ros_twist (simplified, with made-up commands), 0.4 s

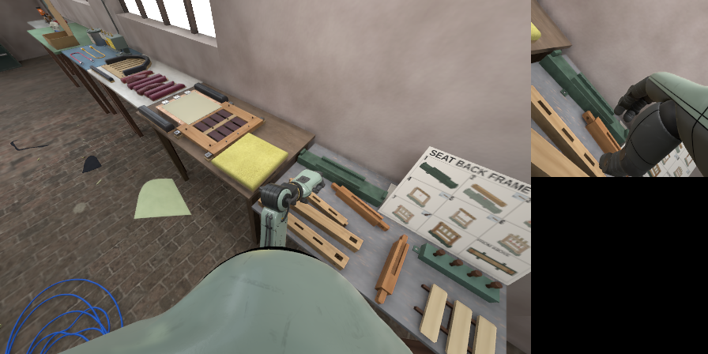R 520 -123 235, 16 -42 -89, 83 -44 35, 66, tips 20 14 149, 30 99 150, 8 98 150, -13 49 80. Base. Head 7 52. Camera 106 9 831, 61 8 -79, 13 -99 0

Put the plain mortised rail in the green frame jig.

twist: {linear: {x: 0.001, y: 0.003, z: 0.000}, angular: {x: 0.00, y: 0.00, z: 0.00}}
gripper: {position: 0.066}
thumb: {thumb_x: 0.000, thumb_y: 0.000, thumb_z: 0.000}
index: {index_x: 0.000, index_y: 0.000, index_z: 0.000}
middle: {middle_x: 0.000, middle_y: 0.000, middle_z: 0.000}
ring: {ring_x: 0.000, ring_y: 0.000, ring_z: 0.000}
cmd_vel: {linear: {x: 0.013, y: 0.000}, angular: {z: -0.083}}
head: {pan: 0.00, tilt: 0.00}
